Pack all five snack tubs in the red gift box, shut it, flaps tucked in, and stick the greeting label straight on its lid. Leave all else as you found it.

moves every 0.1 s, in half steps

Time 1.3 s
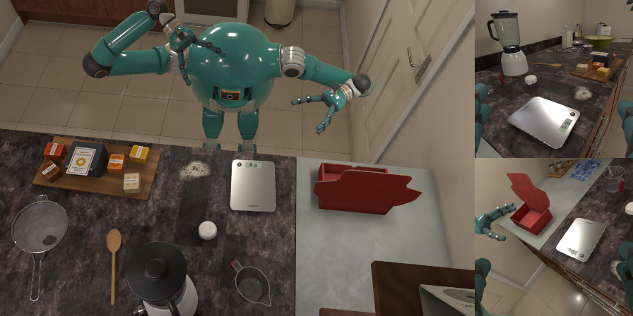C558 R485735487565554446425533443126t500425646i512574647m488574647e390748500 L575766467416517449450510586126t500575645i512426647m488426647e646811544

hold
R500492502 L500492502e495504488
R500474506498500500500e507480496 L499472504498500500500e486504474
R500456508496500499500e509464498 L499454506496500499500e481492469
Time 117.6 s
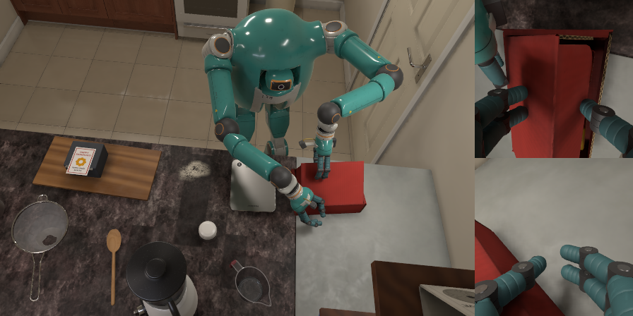C558 R589816390566569471439526425014t500484645i512515647m488515647e505791464 L587793427502595469493531595053t500536645i512465647m488466646e644744491

L505532503t500497500
L504528509492498498500
L504528509486498499500i500502500m500502500
L504526509484500498500t500493499i500505500m500505500
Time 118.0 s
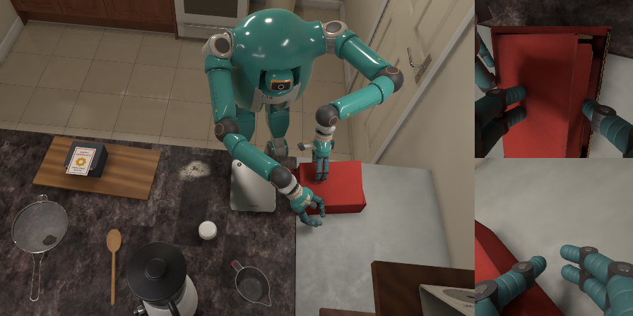C558 R589816390566569471439526425014t500484645i512515647m488515647e505791464 L587798428503593464492536593056t500537646i512464647m488464646e647746491

L504522509486500499500
L503516505492500500500
hold
hold
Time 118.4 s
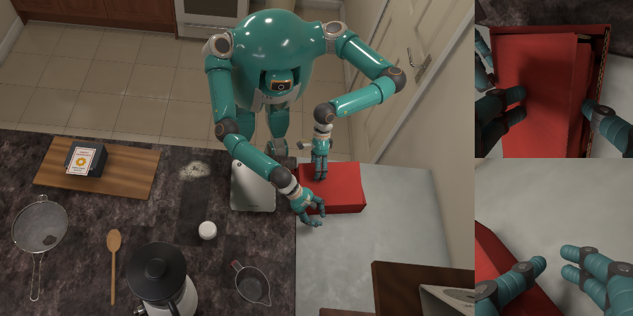C558 R589816390566569471439526425014t500484645i512515647m488515647e505791464 L587801429503590457493543590055t500536646i512464647m488464646e649747493

hold
L509506513516498500500t500497500i500503500m500503500
L513508522529498501500t500501500i500501500m500501500e498494500
L511508521529500501500t500502500i500499500m500499500
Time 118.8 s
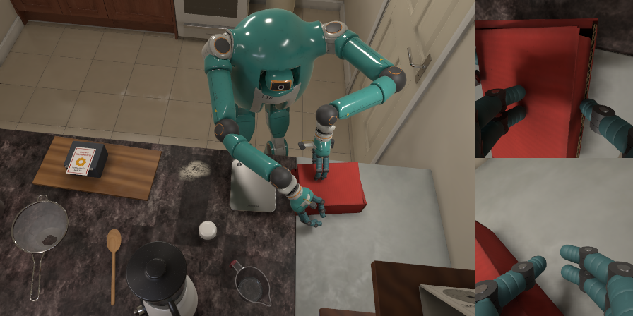C558 R589816390566570471439527425014t500484645i512515647m488515647e505791464 L589802432502595468492532595056t500536646i512463647m488463647e649747492

L504506516522500501500t500504500i500498500m500497500
L501506515520500501500i500498500
L501510515522500501500
L499514514518500500500i500502500
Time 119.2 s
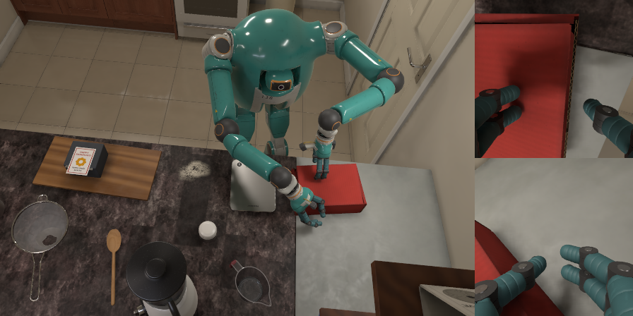C558 R589816390566569471439526425014t500484645i512515647m488515647e505791464 L589803435501598482492518598064t500539646i512457647m488459647e647747491

L499516514510500500500i500503500m500503500
L499518512i500504500
L500518510504500501500
L500518508i500505500m500503500
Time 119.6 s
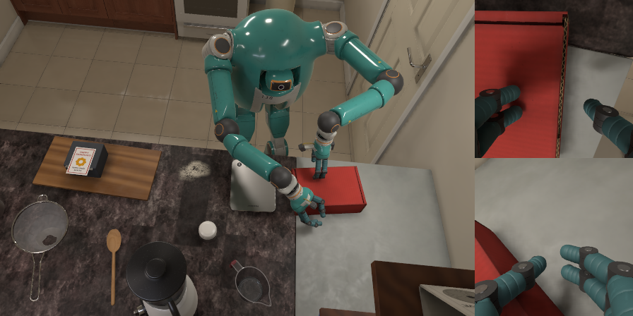C558 R589816390566569471439526425014t500484645i512515647m488515647e505791464 L589806437501599485492515599064t500540646i512458647m488460647e647749491

L500516506
Li500505499m500503499
Li500505499
hold
Li500505500
R500496498 L500500502
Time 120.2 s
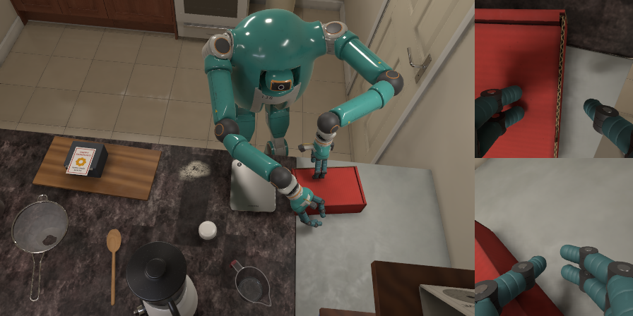C558 R589816390566569471439526425014t500484645i512515647m488515647e505791464 L589807437501599485492515599062t500540646i512460646m488462646e648750491

R501472494 L500476502
R500444492500498500500 L501448502502498500500t500496500i500506501m500505501
R484424506 L502434507499488504500t500488500i500510501m500512501
R462422528e453484490 L505442514497478505500t500488499i500512500e513466515
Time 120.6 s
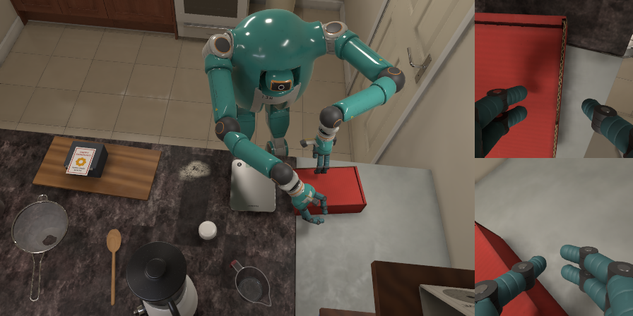C558 R588805390566570471440526425014t500484645i512515647m488515647e505786462 L589798438500599485488515598052t500535646i512466647m488467647e648746492

R446428544e432498493 L505466520496472507500t500492500i500507500m500507500e520476517
R441438555t500496500i500505500m500504500 L507486522496468509500t500495499i500505499m500504499
R439450565501502502500t500492500i500508500m500508500 L509498523495466511500t500497500i500503500m500503500
R441458572502506507500 L509498523493466511500t500496499i500503499m500503499
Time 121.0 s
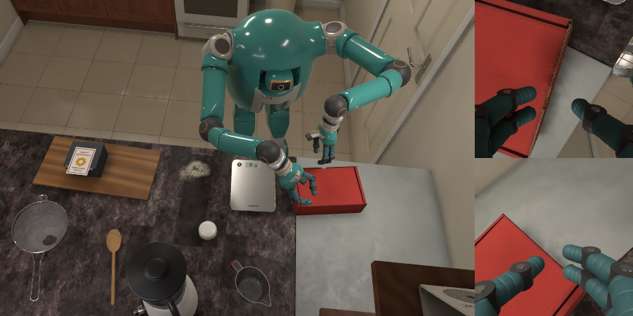C558 R575791402565570470438526426021t500480646i512518647m488518647e489787462 L590793443497598481464516592034t500526645i512475646m488475646e653743496

R442478583505512514500 L508498525493466511500t500491497i500507498m500507498
R445496589505516520500i500502500 L508496525493466511500t500498500i500501500m500501500
R451504591507518522500 L509496523495466511500t500495499i500505499m500504499
R450504593507520522500 L509498523495466511500t500502501i500499501m500499501
